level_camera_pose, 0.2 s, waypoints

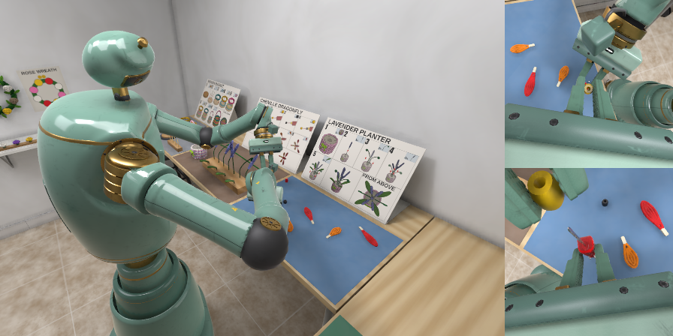R 42 589 745, 13 80 59, 98 -1 -20, 19. L 43 484 770, 9 78 -62, -99 0 -14, 14. Base. Camera 688, -1 51 86, 100 2 0
R511647436513580559598499480019 L511621442509578438401500486014 B500500500

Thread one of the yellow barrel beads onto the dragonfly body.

R511647436513580559598499480001 L511622439509578439401501487000
